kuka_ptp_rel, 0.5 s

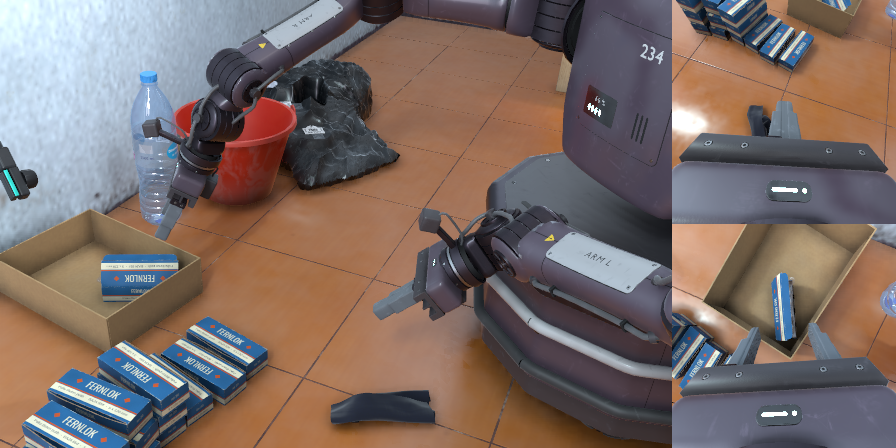R joints 94 42 -120 64 -45 -4 -47, 685 -387 155, 44 -13 -89, -30 -95 -1, 66. L joints 69 33 -107 120 -17 -60 -77, 433 -43 160, 65 -37 -67, -50 -87 0, 0. Torso joints 14. Camera 814 699 798, -32 -79 -52, -93 35 4

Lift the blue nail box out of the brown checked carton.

R: PTP_REL {A1 -12.75, A2 -10.12, A3 -0.04, A4 -19.66, A5 8.35, A6 5.53, A7 -2.44}
R: GRIP(62.2)
L: PTP_REL {A1 0.02, A2 0.00, A3 -0.03, A4 0.01, A5 0.05, A6 -0.02, A7 -0.02}
